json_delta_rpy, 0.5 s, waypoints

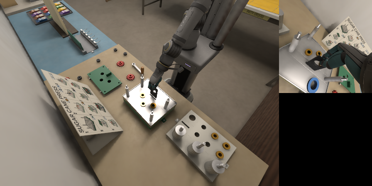R 467 89 153, 0 0 -100, 100 -7 0, 1, tips 13 31 105, 18 44 106, 5 45 106. Base. Camera 805 326 718, -38 -40 -83, -72 70 -1

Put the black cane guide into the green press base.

{"arm": {"position": {"x": 0.5, "y": 0.7, "z": -4.9}, "rotation": {"roll": -0.1, "pitch": -0.1, "yaw": 0.5}, "grip": 0.00, "thumb": {"thumb_x": 0.7, "thumb_y": 18.7, "thumb_z": -7.4}, "index": {"index_x": -1.3, "index_y": -11.0, "index_z": -4.5}, "middle": {"middle_x": -0.2, "middle_y": -6.9, "middle_z": -3.4}}, "base": {"forward": -0.1, "left": -0.2, "turn_left": 0.0}}
